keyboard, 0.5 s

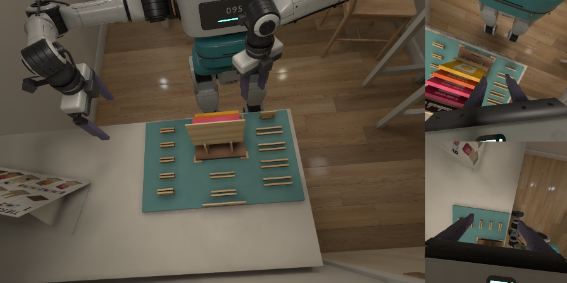R -376 625 344, 0 100 1, -7 0 100, 128. L 75 647 430, -1 100 -4, 84 3 53, 53. Base. Camera 888, -7 93 37, 100 8 0

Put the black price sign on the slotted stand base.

L> d62 f72 w15 i1 e25 l1 z27
